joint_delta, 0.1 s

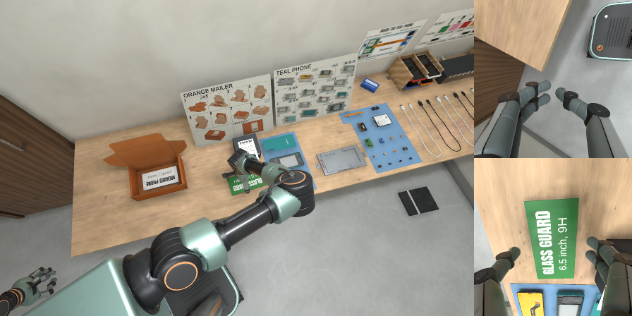R joints -43 78 99 67 -52 30, 271 -544 53, -4 -5 -100, 95 -30 -2, 101, tips 0 -59 146, 12 59 147, -12 59 147. L joints -25 33 135 28 -86 24, 345 281 144, 29 -9 -95, -96 -2 -29, 6, tips 0 12 145, 12 -11 146, -12 -11 147. Torso joints 863. Base. Camera -5 -355 1094, 34 -20 -92, -57 -82 -3

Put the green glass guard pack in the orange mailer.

R547416459486488424500t500500500i500501500m500500500 L500500499500500500501t500500501i500500501m500500500 B500500500
